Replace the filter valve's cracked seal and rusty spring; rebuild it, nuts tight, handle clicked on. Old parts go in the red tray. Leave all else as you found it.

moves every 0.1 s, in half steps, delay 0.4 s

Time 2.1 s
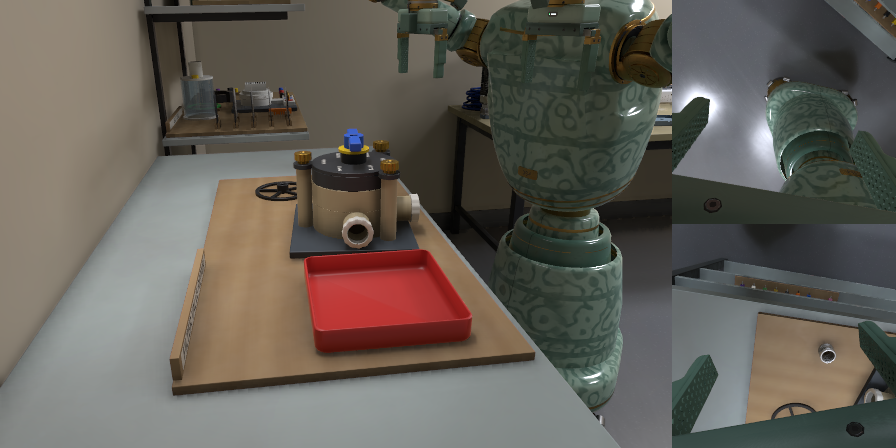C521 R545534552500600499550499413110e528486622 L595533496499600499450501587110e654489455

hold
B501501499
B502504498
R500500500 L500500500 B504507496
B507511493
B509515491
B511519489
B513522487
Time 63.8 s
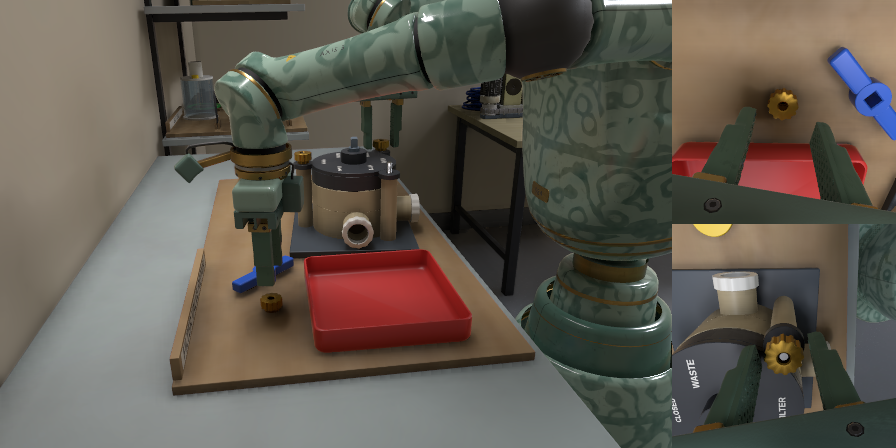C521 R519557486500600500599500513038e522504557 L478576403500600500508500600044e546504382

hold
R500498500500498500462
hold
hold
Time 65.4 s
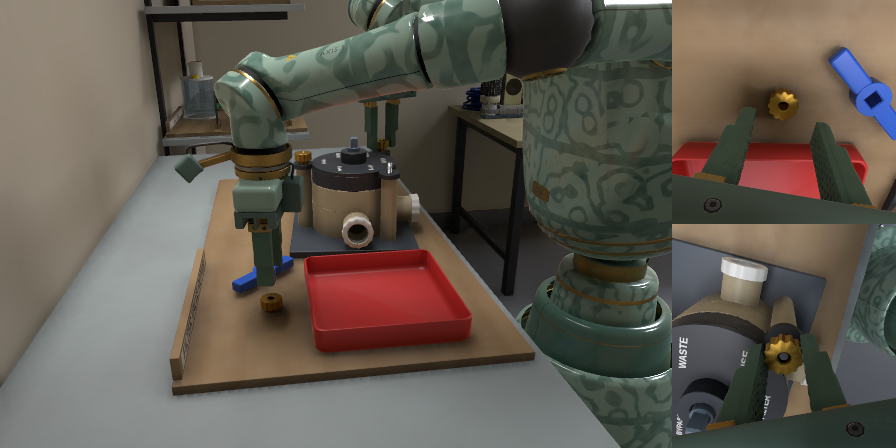C521 R519557486500600500583500556027e522500557 L479576403500600500508500600044e546504382

R500500500500392500500
R500500500500392500500
R500500500500392500500
R500500500500390498500
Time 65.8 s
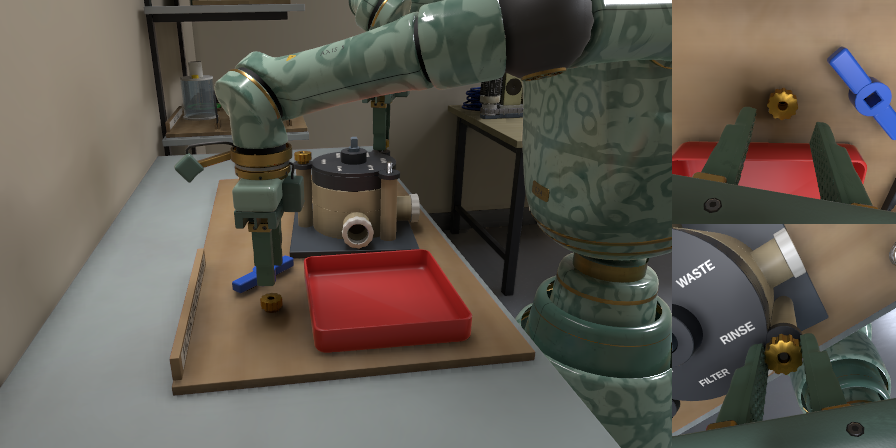C521 R519557486500600500515500599027e522495557 L479576403500600500508500600044e546504382

R500500500500390498500
R500500500500392500500
R500500500500392500500
R502500500500392498500
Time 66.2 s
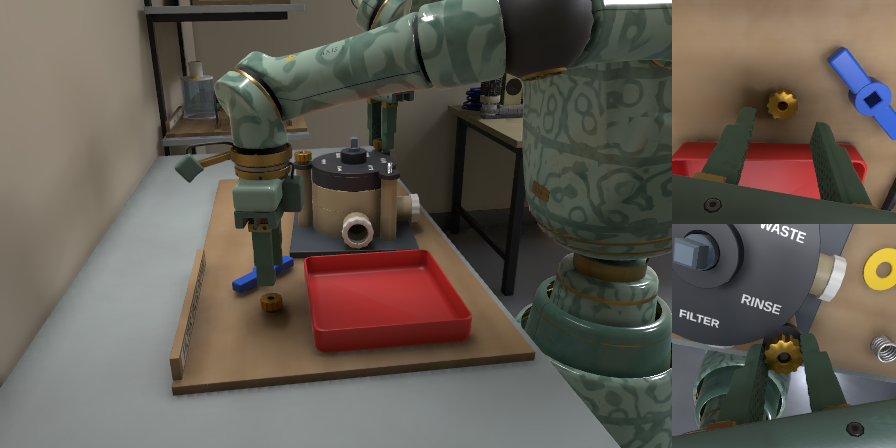C521 R519557486500600500430500572027e523489556 L479576403500600500508500600044e546504382

R502500500500392498500
R502500500500392498500
R502500500500390498500
R502500500500390498500
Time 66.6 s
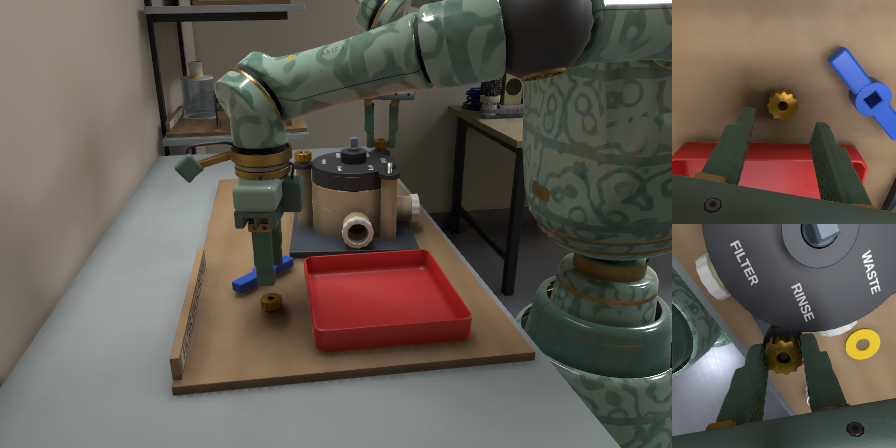C521 R519557486500600500400500498027e524486556 L479576403500600500508500600044e546504382

R502500500502392498500
R502500500502392500500
R502500500500392500500
R502500500502392498500
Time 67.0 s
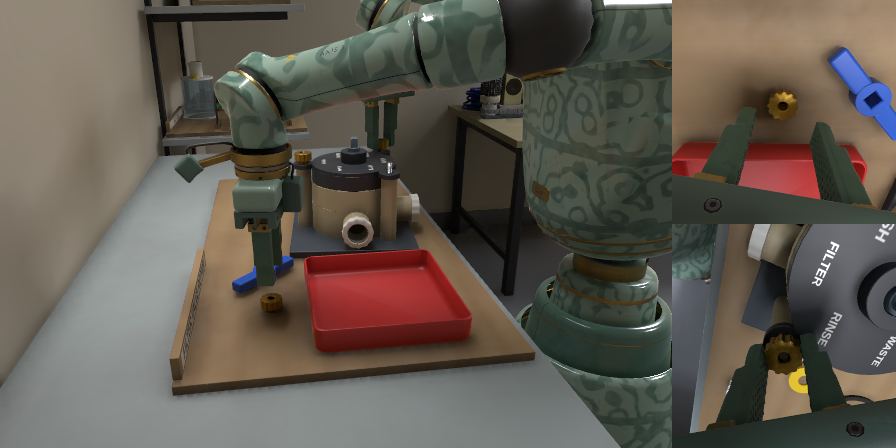C521 R519556485500600499434499425027e525483555 L478576403500600500508500600044e546504382

R502500500502392498500
R502500500500398500500
R502500500500436500500
hold
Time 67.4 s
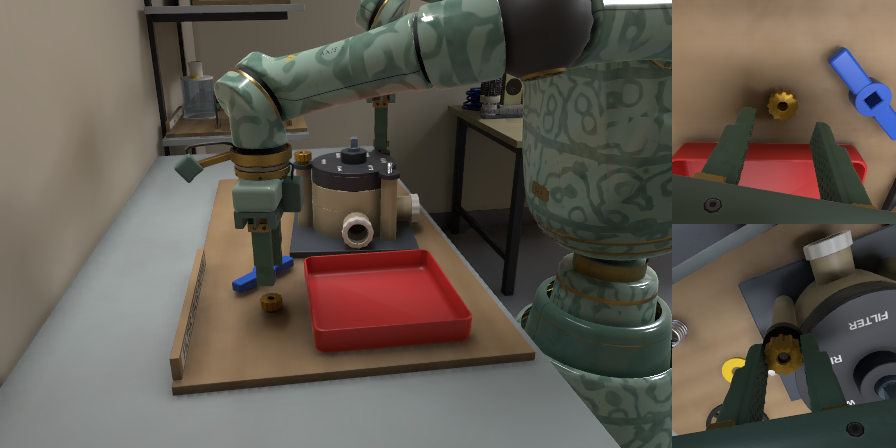C521 R519556485500600499510500400027e525481554 L478576403500600500508500600044e546504382

R502500500500496500500
hold
hold
R502500502500502500511
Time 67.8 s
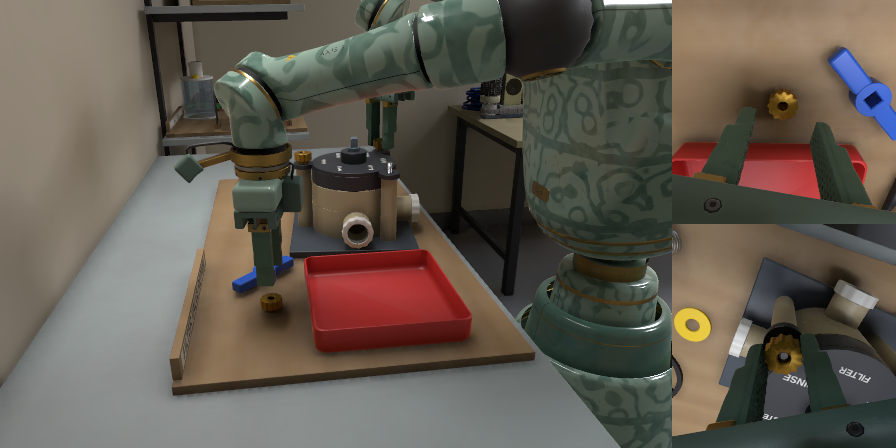C521 R519556485500600500563500423027e525479554 L478576403500600500508500600044e546504382

hold
hold
hold
R500498500500506500500
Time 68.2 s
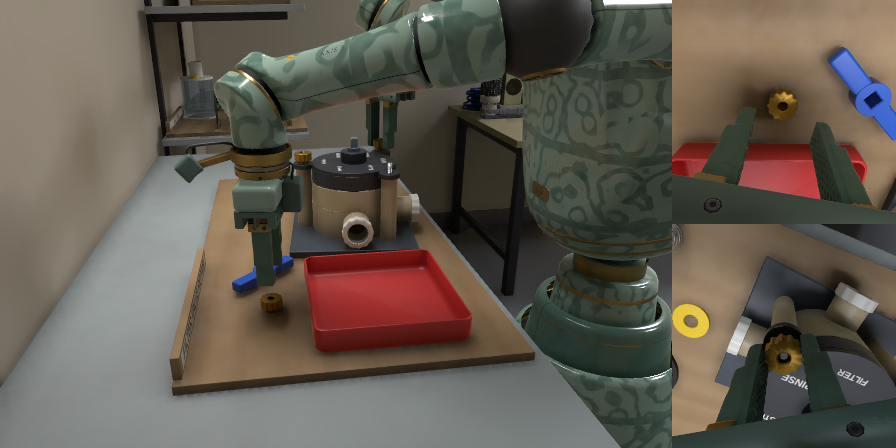C521 R519556485500600500564500423027e525479554 L478576403500600500508500600044e546504382

R500498500500542500500
R502498500500580500500
R502500500500598500500
R500500500500600502500
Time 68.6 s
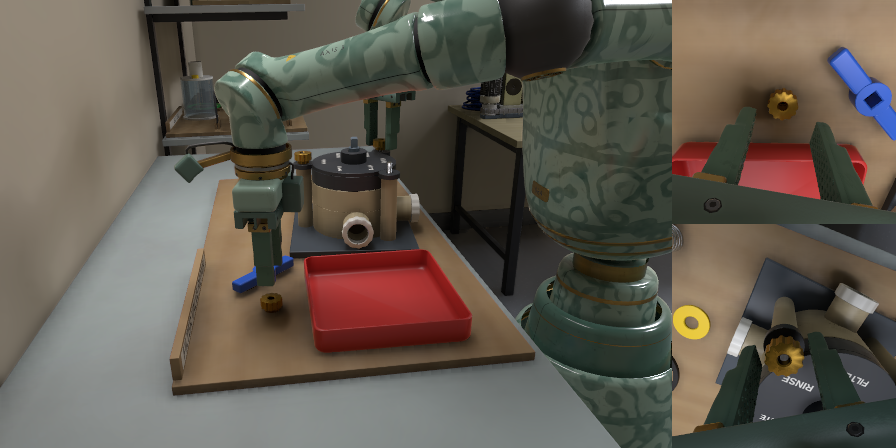C521 R519557485500600500563500422038e525480554 L478576403500600500508500600044e546504382

R500498500500600502500
R502498500500600500500
R502500500500600500500
R500500500500600500500
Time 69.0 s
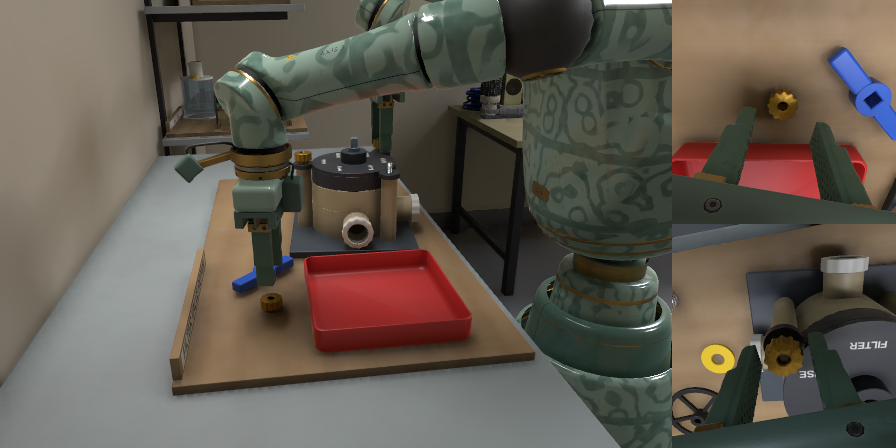C521 R519557485500600500500500400038e525481554 L478576403500600500508500600044e546504382

R500498502500600502500
R502498502500600502500
R502500500500600500500
R502500500500602500500
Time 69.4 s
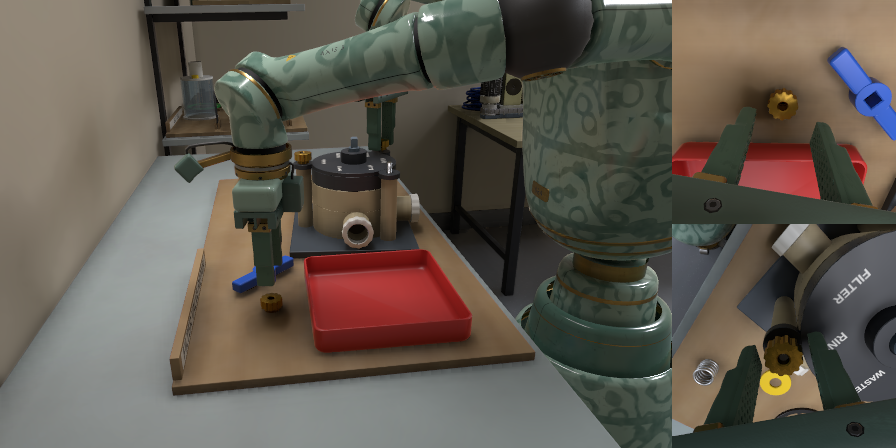C521 R519557485500600500438500421038e524483555 L478576403500600500508500600044e546504382

R500498500500602502500
R502500500500600502500
R502500500500600500500
R502498500500600500500
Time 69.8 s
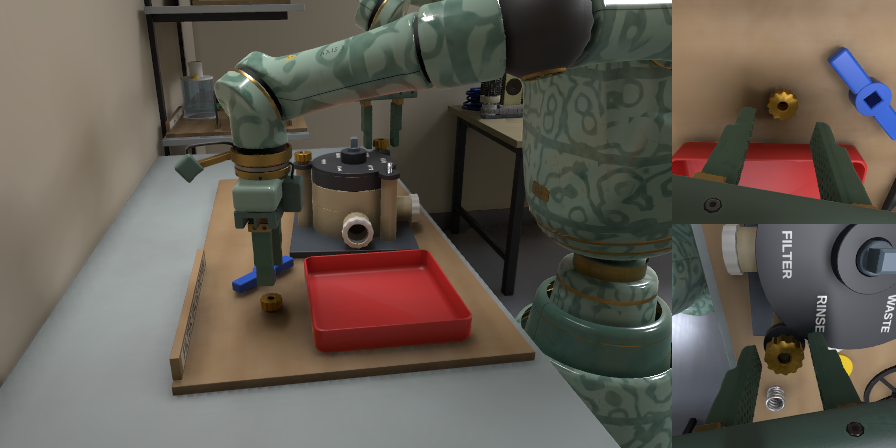C521 R519556485500600500400500496038e524486556 L478576403500600500508500600044e546504382

R500498502500600502500
R500498502500600502500
R500500500500600500500
R502500500500600500500
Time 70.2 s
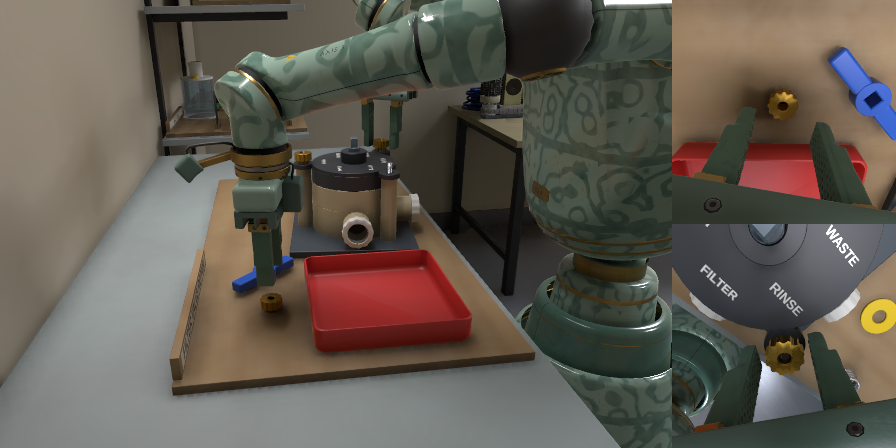C521 R519556485500600500425500566038e523490556 L478576403500600500508500600044e546504382

R502500500500600500500
R502498500500594502500
R500500500500558500500
R502500500500520500462
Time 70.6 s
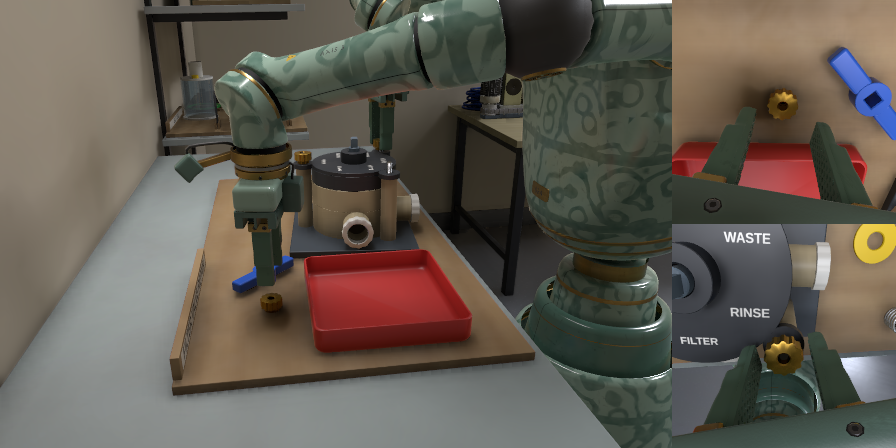C521 R519556486500600500481500598038e523492557 L478576403500600500508500600044e546504382

hold
hold
hold
R502498500500492500500
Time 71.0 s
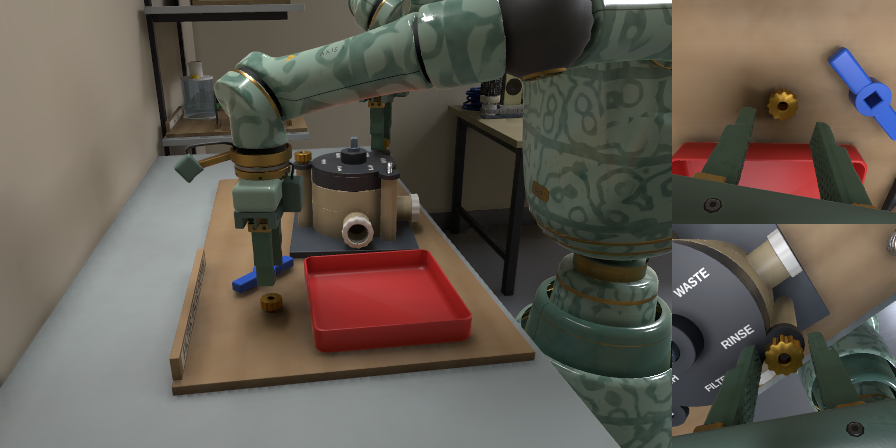C521 R519557486500600500535500594030e522496557 L478576403500600500508500600044e546504382

R502498500500458500500
R502498500500422500500
R502496500500404500500
R502496500500402500500
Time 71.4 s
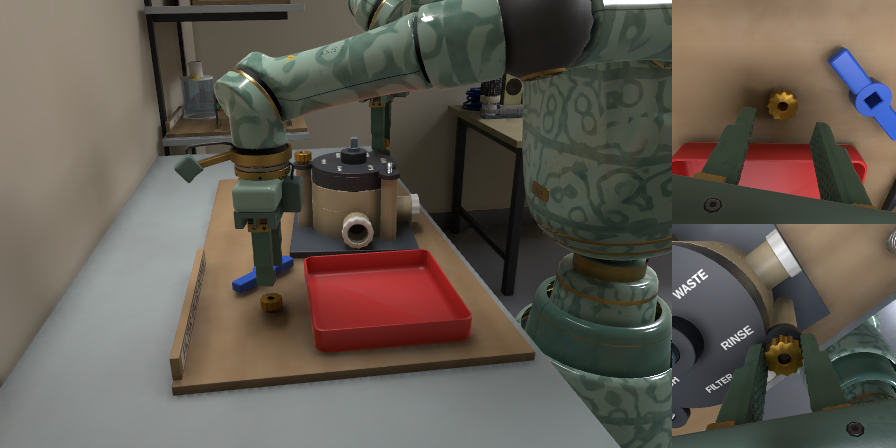C521 R519557486500600500535500594027e522496557 L478576403500600500508500600044e546504382

R502496500500402500500
R502494500500402500500
R502494502500402500500
R502494502500402500500
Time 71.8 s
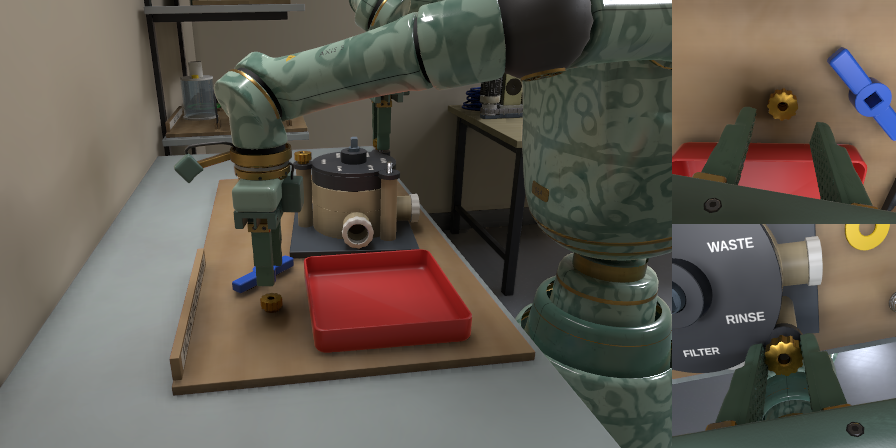C521 R519556486500600500477500597027e523493557 L478576403500600500508500600044e546504382

R500494500500402500500
R500498500500400498500
R500498500500400498500
R502496500500402500500
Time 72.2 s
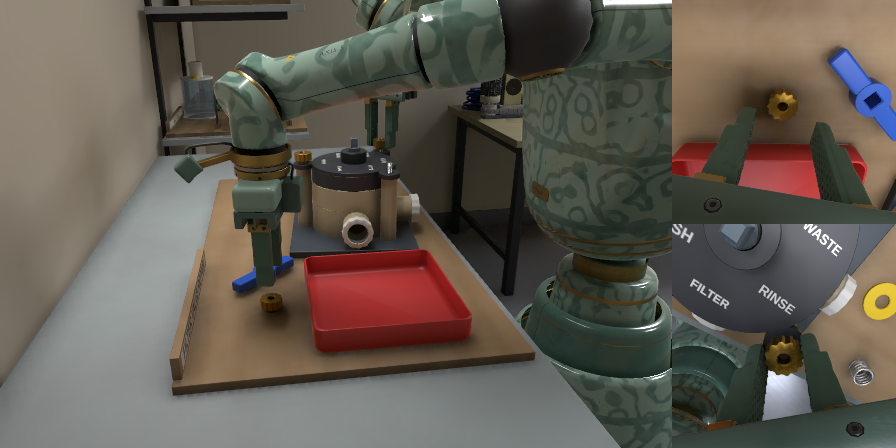C521 R519556486500600500417500556027e523489556 L478576403500600500508500600044e546504382

R502496502500402500500
R502496500500408500500
R502498500500442500500
hold
